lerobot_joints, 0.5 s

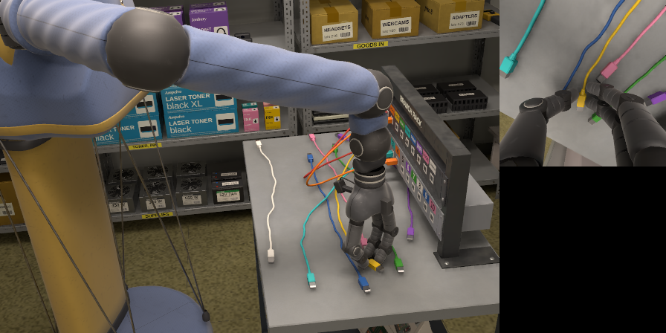R joints 98 42 -119 91 -67 3 85, 822 -338 23, 2 -2 -100, 58 81 -1, 11, tips 0 -18 177, 15 15 178, -15 15 178. Torso joints 779. Base. Camera 883 -1335 802, -26 83 -49, 96 25 -7
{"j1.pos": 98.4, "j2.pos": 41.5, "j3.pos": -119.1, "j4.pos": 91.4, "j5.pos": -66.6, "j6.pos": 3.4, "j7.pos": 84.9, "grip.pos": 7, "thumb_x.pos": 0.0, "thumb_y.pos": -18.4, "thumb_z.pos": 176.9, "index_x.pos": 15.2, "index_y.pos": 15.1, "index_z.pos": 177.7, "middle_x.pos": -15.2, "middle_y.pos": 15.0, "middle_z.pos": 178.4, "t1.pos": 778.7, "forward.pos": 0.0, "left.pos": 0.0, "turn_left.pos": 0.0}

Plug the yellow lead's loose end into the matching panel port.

{"j1.pos": 98.0, "j2.pos": 41.6, "j3.pos": -119.0, "j4.pos": 91.4, "j5.pos": -65.9, "j6.pos": 3.1, "j7.pos": 84.9, "grip.pos": 0, "thumb_x.pos": 0.0, "thumb_y.pos": -4.7, "thumb_z.pos": 171.2, "index_x.pos": 15.2, "index_y.pos": 7.4, "index_z.pos": 174.5, "middle_x.pos": -15.2, "middle_y.pos": 5.7, "middle_z.pos": 174.1, "t1.pos": 778.2, "forward.pos": 0.1, "left.pos": 0.1, "turn_left.pos": 0.0}
